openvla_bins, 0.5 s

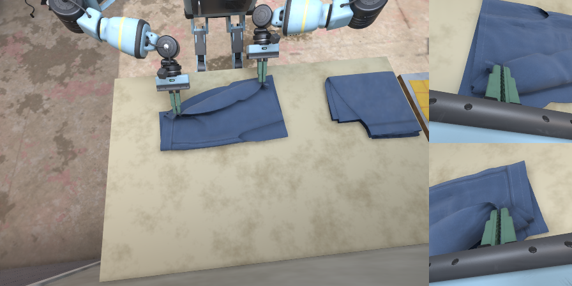R -137 -121 772, 7 93 36, -100 8 -4, 4. L 184 -249 820, 6 93 36, -100 8 -4, 3. Base. Camera 739, 0 -35 -94

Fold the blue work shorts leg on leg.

129 136 103 117 129 128 6 131 139 85 118 129 128 5 128 128 128
